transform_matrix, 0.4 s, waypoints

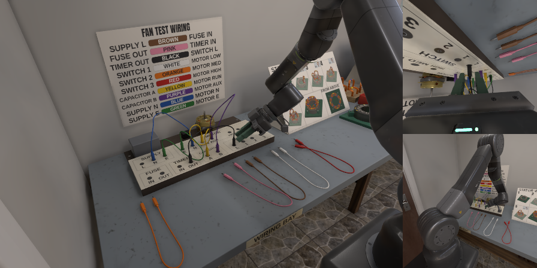R 631 -19 890, 39 66 -64, -87 50 -1, 24. Base. Camera 29 431 1335, 78 -38 -49, -48 -88 -9
matrix: -0.311 -0.868 0.386 0.631 -0.564 0.496 0.661 -0.019 -0.765 -0.012 -0.644 0.890; gripper: 0.024
base: 0.000 0.000 0.000

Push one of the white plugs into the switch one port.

matrix: -0.486 -0.751 0.446 0.595 -0.396 0.644 0.654 -0.065 -0.779 0.142 -0.611 0.973
